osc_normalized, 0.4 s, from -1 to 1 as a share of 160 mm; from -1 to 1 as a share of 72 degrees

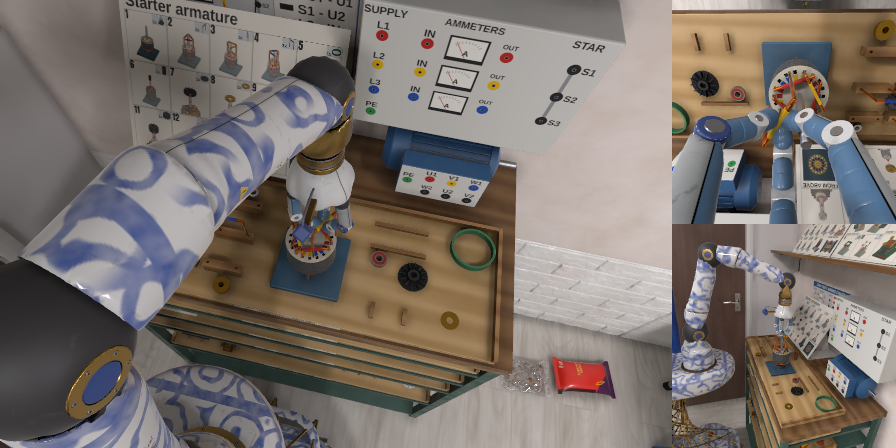R 443 -86 213, -2 -2 -100, 50 87 -3, 0, tips 0 -13 145, 6 2 146, -5 2 146. Base. Camera 120 -158 797, 48 7 -87, 22 -97 4

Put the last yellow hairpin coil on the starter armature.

[0.002, 0.003, -0.012, -0.006, 0.002, 0.002, 0.93, 0.000, 0.000, 0.000, 0.000, 0.000, 0.000, 0.000, 0.000, 0.000, 0.000, 0.000, 0.000]
